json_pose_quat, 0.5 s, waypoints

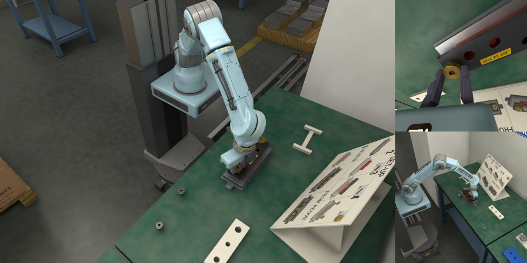R 538 -296 896, 0 0 -100, 28 96 0, 31. Base. Camera 787 -809 1630, -45 53 -72, 78 63 -2
{"arm": {"position": [0.538, -0.296, 0.896], "rotation": [0.001, 0.140, 0.990, -0.001], "gripper": 0.031}, "base": [0.000, 0.000, 0.000]}

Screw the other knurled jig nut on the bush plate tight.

{"arm": {"position": [0.547, -0.311, 0.896], "rotation": [-0.001, 0.647, 0.762, -0.009], "gripper": 0.001}}
